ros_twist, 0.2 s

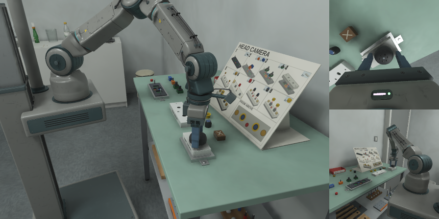R 377 -495 54, 0 0 -100, -66 -75 0, 67. Base. Camera 32 -1015 444, 37 82 -43, 91 -42 -2

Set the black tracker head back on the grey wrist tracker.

twist: {linear: {x: -0.001, y: 0.000, z: -0.003}, angular: {x: 0.01, y: 0.01, z: 1.87}}
gripper: {position: 0.069}
cmd_vel: {linear: {x: 0.000, y: 0.000}, angular: {z: 0.00}}
